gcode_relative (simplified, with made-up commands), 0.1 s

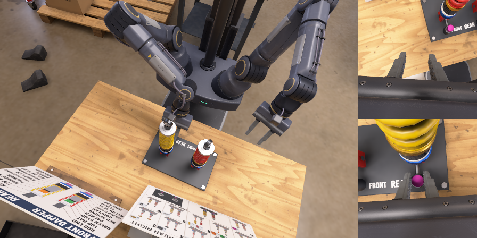R 458 -1 57, 50 0 -87, 0 -100 0, 23. L 390 286 204, 40 -15 -90, -34 -94 0, 42. Base. Camera 799 99 916, -45 -11 -89, -39 92 8

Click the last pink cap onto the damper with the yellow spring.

T1 G91 G1 X0.0 Y0.0 Z0.0 A0.0 B0.0 C0.0 S41.5
